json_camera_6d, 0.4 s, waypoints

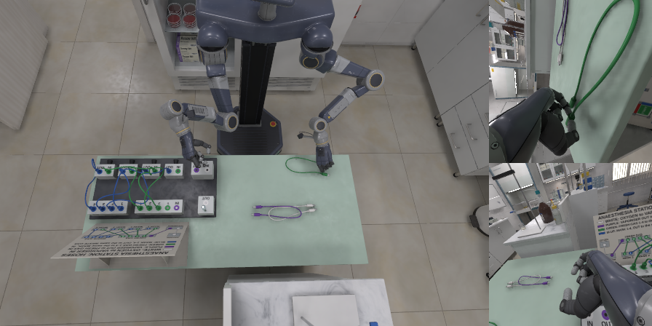R -144 -18 1033, 72 40 57, -22 91 -36, 17, tips 17 24 106, 17 69 108, 7 43 74, -10 40 66, -21 39 60. L 420 13 1298, 58 43 69, 25 -90 35, 2, tips 18 -34 106, 19 -58 108, 6 -43 65, -10 -40 59, -21 -40 53. Base. Camera 1963, 4 -36 -93
{"right": {"position": [-0.144, -0.018, 1.033], "rotation": [0.660, -0.132, -0.740, -0.223, 0.906, -0.361], "gripper": 0.017, "thumb": [0.017, 0.024, 0.106], "index": [0.017, 0.069, 0.108], "middle": [0.007, 0.043, 0.074], "ring": [-0.010, 0.040, 0.066], "little": [-0.021, 0.039, 0.060]}, "left": {"position": [0.420, 0.013, 1.298], "rotation": [-0.776, 0.028, 0.630, 0.252, -0.902, 0.351], "gripper": 0.002, "thumb": [0.018, -0.034, 0.106], "index": [0.019, -0.058, 0.108], "middle": [0.006, -0.043, 0.065], "ring": [-0.010, -0.040, 0.059], "little": [-0.021, -0.040, 0.053]}, "base": [0.000, 0.000, 0.000]}

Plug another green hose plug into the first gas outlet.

{"right": {"position": [-0.085, -0.010, 1.054], "rotation": [0.658, -0.128, -0.742, -0.232, 0.904, -0.361], "gripper": 0.017, "thumb": [0.017, 0.024, 0.106], "index": [0.017, 0.069, 0.107], "middle": [0.007, 0.043, 0.073], "ring": [-0.010, 0.040, 0.066], "little": [-0.022, 0.039, 0.060]}, "left": {"position": [0.432, 0.001, 1.239], "rotation": [-0.776, 0.029, 0.630, 0.252, -0.902, 0.352], "gripper": 0.000, "thumb": [0.018, -0.042, 0.102], "index": [0.020, -0.050, 0.104], "middle": [0.006, -0.044, 0.063], "ring": [-0.011, -0.042, 0.057], "little": [-0.021, -0.040, 0.052]}, "base": [0.000, 0.000, 0.000]}
